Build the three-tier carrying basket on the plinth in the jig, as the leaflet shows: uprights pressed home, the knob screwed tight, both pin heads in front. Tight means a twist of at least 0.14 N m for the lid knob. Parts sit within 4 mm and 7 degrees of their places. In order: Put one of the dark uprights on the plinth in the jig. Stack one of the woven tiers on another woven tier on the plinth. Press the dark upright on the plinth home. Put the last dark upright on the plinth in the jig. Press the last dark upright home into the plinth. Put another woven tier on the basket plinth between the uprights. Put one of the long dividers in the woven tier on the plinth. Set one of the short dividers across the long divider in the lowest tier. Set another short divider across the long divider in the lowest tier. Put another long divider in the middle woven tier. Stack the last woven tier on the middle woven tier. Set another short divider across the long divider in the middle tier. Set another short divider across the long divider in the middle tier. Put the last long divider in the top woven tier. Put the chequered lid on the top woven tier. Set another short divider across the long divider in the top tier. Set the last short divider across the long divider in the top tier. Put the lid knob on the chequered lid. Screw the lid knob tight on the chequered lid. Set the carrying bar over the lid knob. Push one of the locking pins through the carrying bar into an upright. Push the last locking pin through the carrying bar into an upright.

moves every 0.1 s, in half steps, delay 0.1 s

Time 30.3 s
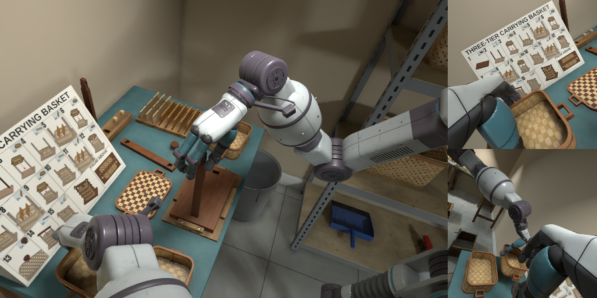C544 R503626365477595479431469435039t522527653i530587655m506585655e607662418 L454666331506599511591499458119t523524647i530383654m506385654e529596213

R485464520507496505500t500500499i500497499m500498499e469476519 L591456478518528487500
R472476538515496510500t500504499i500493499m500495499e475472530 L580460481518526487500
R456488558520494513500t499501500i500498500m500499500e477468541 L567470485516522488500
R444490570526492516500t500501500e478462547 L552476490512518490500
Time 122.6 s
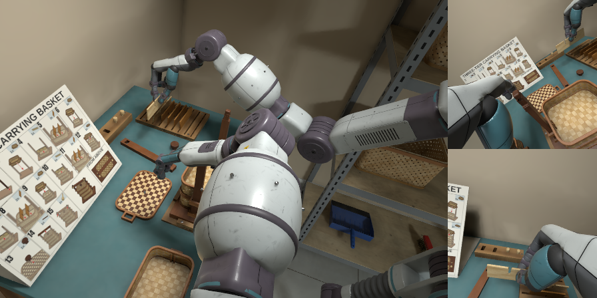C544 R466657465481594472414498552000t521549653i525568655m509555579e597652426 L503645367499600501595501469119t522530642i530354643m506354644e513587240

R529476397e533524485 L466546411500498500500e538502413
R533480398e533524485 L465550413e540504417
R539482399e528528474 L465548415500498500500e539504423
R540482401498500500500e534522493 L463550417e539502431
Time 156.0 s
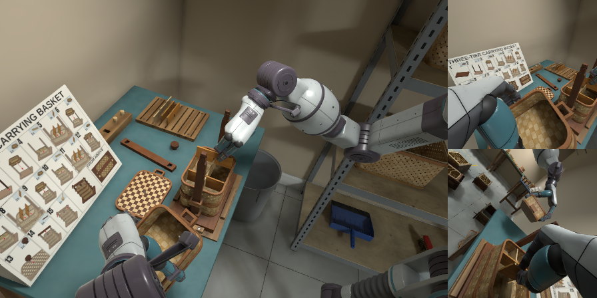C544 R520653401465594504454486412000t521548653i525567655m509555579e642661440 L481645325532588535574500433119t523525647i530384654m505385654e541576191

R500512500
R500512500
R500510500
R500506500
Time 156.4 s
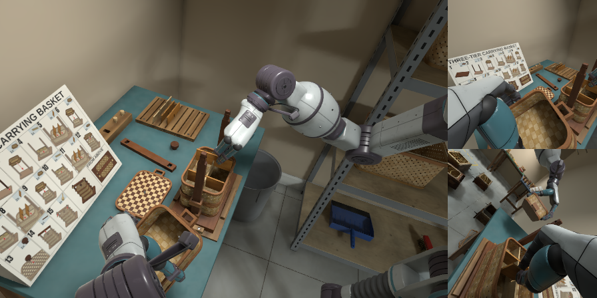C544 R520656401465594504454486412000t521548653i525567655m509555579e643662439 L481645325532588535574500433119t523525647i530384654m505385654e541576191

hold
hold
R500506500500500502500
R500512500
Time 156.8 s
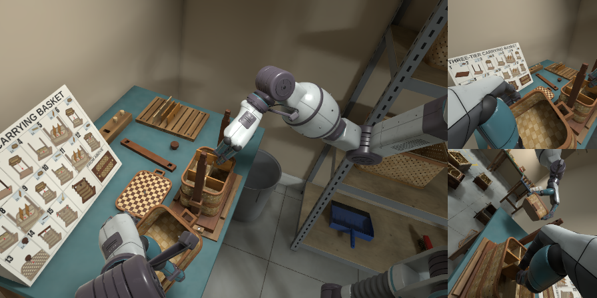C544 R520657401465594504454486412000t521548653i525567655m509555579e643662439 L481645325532588535574500433119t523525647i530384654m505385654e541576191

R500516500500500502500
R500514500t502508498m500501500
R500514500
R500514500
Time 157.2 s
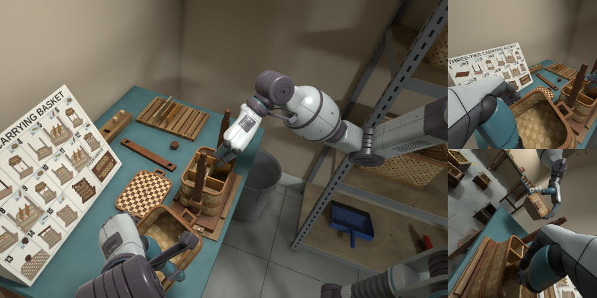C544 R520660401464593504454485413000t521548653i525567655m509556579e645663438 L481645325532588535574500433119t523525647i530384654m505385654e541576191

R500518500
R500522500
R500520500
R500516500
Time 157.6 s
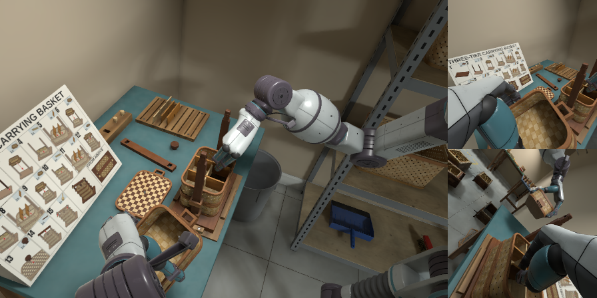C544 R519663401464593504454486412000t521548653i525567655m509556579e647663437 L481645325532588535574500433119t523525647i530384654m505385654e541576191

R502510500
hold
hold
hold
Rt501504499i501495499
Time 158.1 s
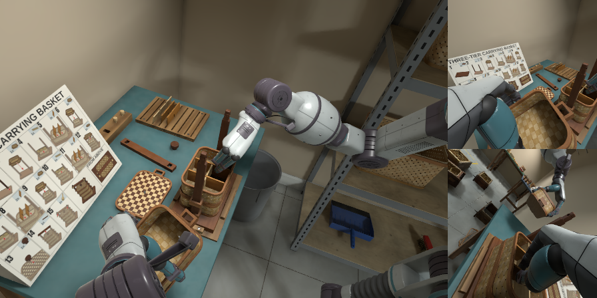C544 R520665401464593504454485413000t521548653i525567655m509556579e648664437 L481645325532588535574500433119t523525647i530384654m505385654e541576191

Rt500499500i500499500
Ri500500499
Rt500499500i500501499
hold
Rt501499500i500501500
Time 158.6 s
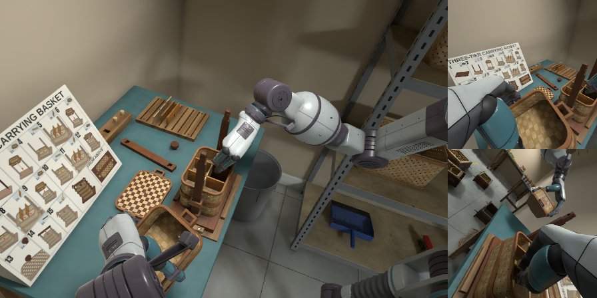C544 R520666401464593504454486413000t521546653i524569655m509556579e648664437 L481645325532588535574500433119t523525647i530384654m505385654e541576191

Rt500495500i499505500m500500501
Rt500494500i499506500m500501504
Rt500496500m500498508
Rt501499500i500502500m500496507
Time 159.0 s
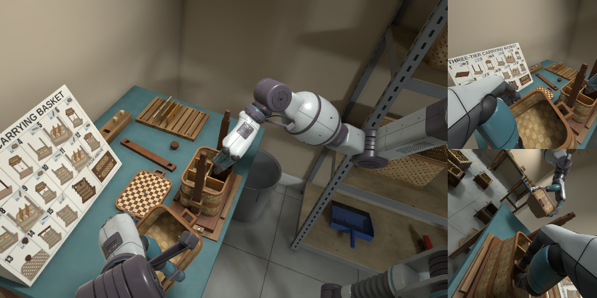C544 R520666401464593504454486413003t521542653i524574655m509556582e648664437 L481645325532588535574500433119t523525647i530384654m505385654e541576191

R500494500m500499507e495502495
R500484500m499500506
R498468500m499501504
R494452499500502500500m500500503
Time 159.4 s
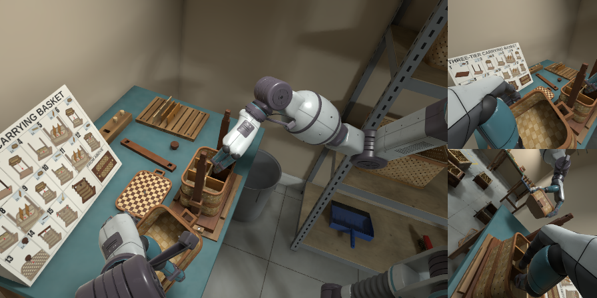C544 R520664401464593504454485413003t522541653i524575655m509554590e647664437 L481645325532588535574500433119t523525647i530384654m505385654e541576191

R485440495496508497500 L501496504
R469436491493516495500e441498490 L503488509
R453438492489524494500 L507476519498498502500
R441440499487530494500 L511460532495496503500e484478514
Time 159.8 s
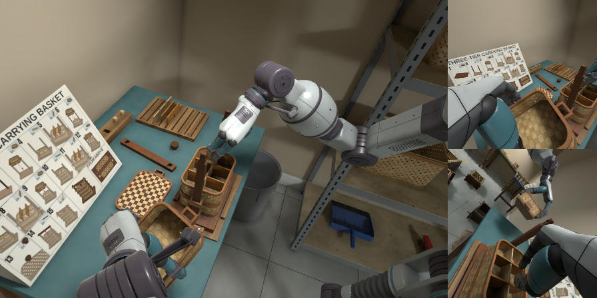C544 R515651400466594503446484417003t522541653i524575655m509554593e639662437 L482643326531588535574500433119t523525647i530384654m505385654e540576192

R435448512485534492500 L517446547493494505500e476472521
R435460526483534493500 L519432558491490507500e471470528
R436476544485534494500 L523424569489488508500e463470541
R438492559485536494500 L525422573484488510500e453468553
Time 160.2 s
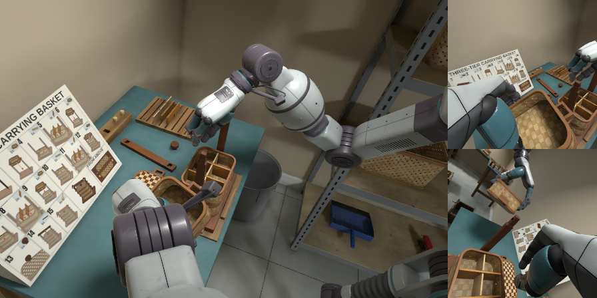C544 R502641403473596499427479435003t522541653i524575655m509554593e623661433 L485631336526591532578499438119t523525647i530384654m505385654e536570196

R438504571485536494500 L528426577482486509500e447466566
R442518582485536494500 L531438584482484509500e440466582
R445522592485536494500 L534446591484484512500e438466597
R452532598485534494500 L539462595484486510500e437468611
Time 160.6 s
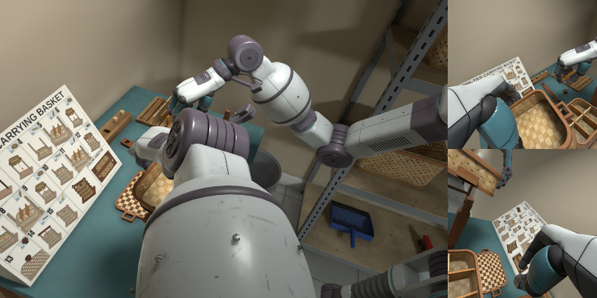C544 R490641416478597495413478455003t522541653i524575655m509554593e614659431 L490618350518595524584498446119t523525647i530384654m505385654e525563209

R455534600487534494500 L541470600484486510500e441468624
R459536603487536494500 L541476600484486510500e446466635
R463540603487536494500 L543480600484486510500e453466642
R469544604487536494500 L543488600484488510500e462470648
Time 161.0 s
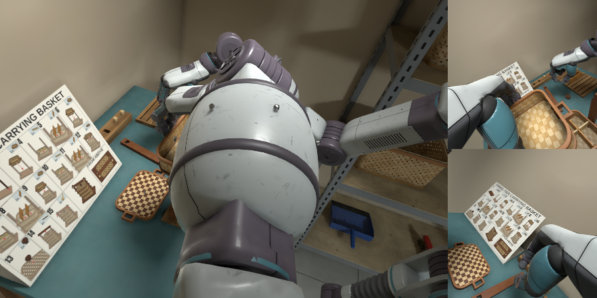C544 R480648436482598489404480481003t522541653i524575655m509554593e609656431 L497611371509599514590498456119t523525647i530384654m505385654e512556235

R471538605487536494500 L539488595486488510500e475470644
R473540603487536494500 L537494585487490508500e485474631
R476544599487536494500 L531502570489492506500e492482610
R478544600487534494500 L524508554493494505500e498490587
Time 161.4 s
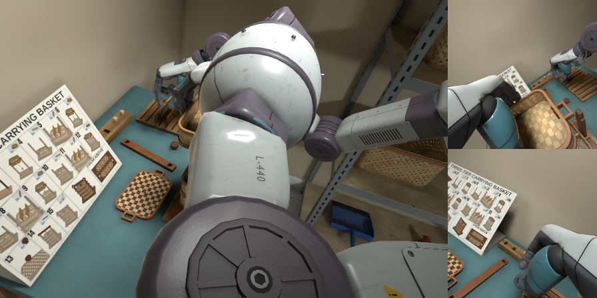C544 R472658460484597481402486512003t522541653i524575655m509554593e604653432 L506609392501600503594500465119t523525647i530384654m505385654e506551265

R480542600487534492500 L515512535495496503500
R482544598487536492500 L506514515498498502500
R483544592489534494500 L502512502
R487544581491530494500 L500506498
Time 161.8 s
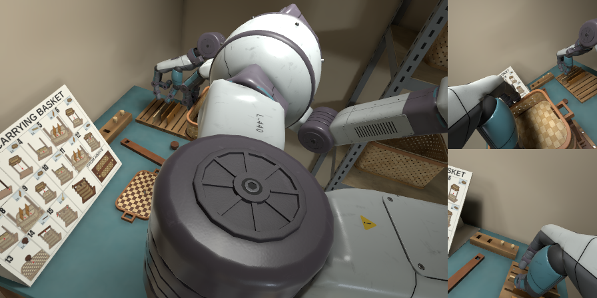C544 R467667480485595473407496537003t522541653i524575655m509554593e597648435 L509612399499600500595501468119t523525647i530384654m505385654e506550278

R491540565495524495500
R494538548496516497500 L500500500
R499536530498510498500
R502528514
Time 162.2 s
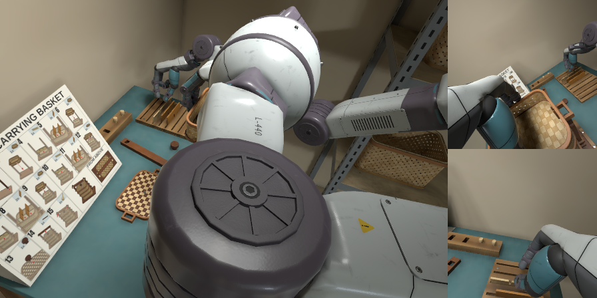C544 R465675492484594469414501550003t522541653i524575655m509554593e592642437 L509612399499600500595501467119t523525647i530384654m505385654e506550278

R501518504
hold
hold
hold
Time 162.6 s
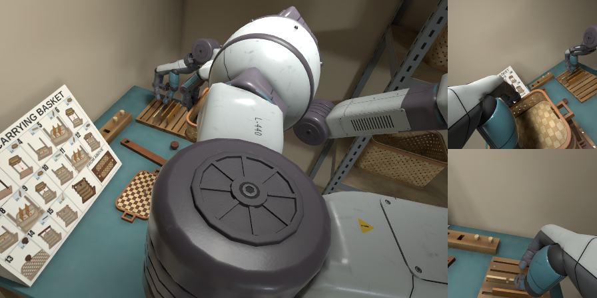C544 R465678493484594470414501551003t522541653i524575655m509554593e592642437 L509612399499600500595501467119t523525647i530384654m505385654e506550278

hold
L502506500498500502500
L504514501496500501500
L504516501
L502512500498500500500
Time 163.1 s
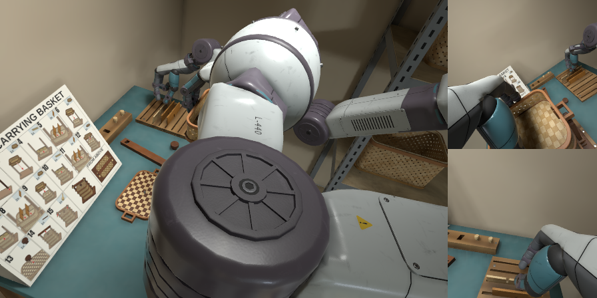C544 R465678493484594471414501551003t522541653i524575655m509554593e592642437 L509614399499600499595501467119t523525647i530384654m505385654e506551279

R500500500 L500510500
L500512500
L500514500
L500512500
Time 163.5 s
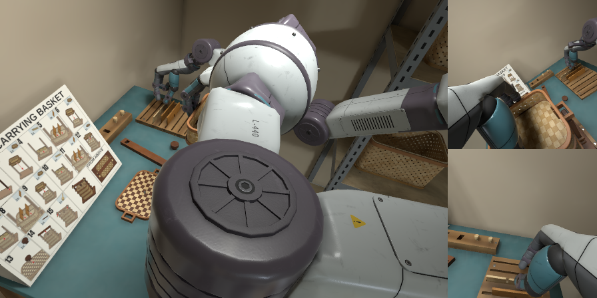C544 R465678493484594470414501551003t522541653i524575655m509554593e592642437 L509617399499600498595500467119t523525647i530384654m505385654e505552280

hold
L500502500
hold
hold
L500508500
